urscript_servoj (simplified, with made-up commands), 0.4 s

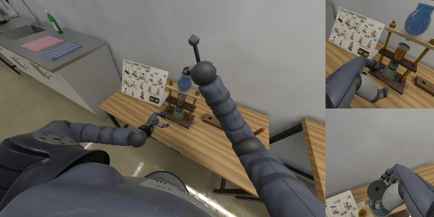R joints 52 1 -48 103 -1 -95 106, 608 68 1135, 48 59 -65, 78 -63 1, 34, tips 15 12 125, 15 78 125, 6 45 63, -10 42 56, -22 42 51. L joints 19 53 -70 134 -23 -70 143, 421 122 911, 47 -61 -64, -79 -62 0, 37, tips 15 -21 124, 24 -73 126, 6 -73 125, -10 -40 66, -22 -39 59. Torso joints 750. Base. Camera 120 27 1452, 56 21 -80, 35 -94 0
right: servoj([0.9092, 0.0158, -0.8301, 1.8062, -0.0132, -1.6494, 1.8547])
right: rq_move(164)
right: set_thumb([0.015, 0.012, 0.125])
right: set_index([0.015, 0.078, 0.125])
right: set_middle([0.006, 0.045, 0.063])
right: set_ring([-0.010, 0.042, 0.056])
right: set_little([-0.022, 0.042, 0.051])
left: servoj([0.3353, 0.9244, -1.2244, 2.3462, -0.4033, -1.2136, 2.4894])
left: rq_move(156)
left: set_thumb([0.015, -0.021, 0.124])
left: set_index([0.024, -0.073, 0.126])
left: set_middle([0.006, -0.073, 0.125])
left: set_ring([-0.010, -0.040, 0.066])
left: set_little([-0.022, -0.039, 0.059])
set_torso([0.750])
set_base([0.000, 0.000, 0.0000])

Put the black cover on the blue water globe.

right: servoj([0.8981, 0.0097, -0.8411, 1.7780, -0.0162, -1.6087, 1.8543])
right: rq_move(204)
right: set_thumb([0.015, 0.028, 0.123])
right: set_index([0.016, 0.063, 0.123])
right: set_ring([-0.011, 0.042, 0.056])
right: set_little([-0.021, 0.041, 0.051])
left: servoj([0.3339, 0.9247, -1.2250, 2.3431, -0.4054, -1.2101, 2.4917])
left: rq_move(155)
left: set_thumb([0.016, -0.020, 0.124])
left: set_index([0.025, -0.073, 0.125])
left: set_middle([0.007, -0.073, 0.125])
left: set_ring([-0.010, -0.040, 0.065])
left: set_little([-0.021, -0.039, 0.059])
set_torso([0.751])
set_base([0.000, 0.000, 0.0003])
